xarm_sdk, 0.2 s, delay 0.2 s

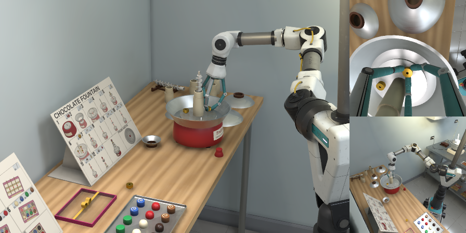R 255 -698 126, 18 -2 -98, -41 91 -9, 20, tips 0 -16 198, 14 5 199, -15 10 199. Base. Camera 830 1404 1078, -18 -89 -42, -98 20 0
arm.set_servo_cartesian([255.5, -697.7, 126.4, -174.5, 8.6, -154.9])
arm.set_gripper_position(96)
arm.move_thumb(0.0, -15.7, 197.9)
arm.move_index(14.3, 5.5, 198.8)
arm.move_middle(-14.8, 10.0, 198.7)
base.move(0.0, 0.0, 0.0)

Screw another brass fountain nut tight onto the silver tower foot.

arm.set_servo_cartesian([256.7, -698.2, 126.6, -174.8, 8.8, -109.1])
arm.set_gripper_position(108)
arm.move_thumb(0.0, -16.7, 197.9)
arm.move_index(15.3, 5.5, 198.8)
arm.move_middle(-15.8, 11.0, 198.7)
base.move(-0.1, -0.1, 0.0)
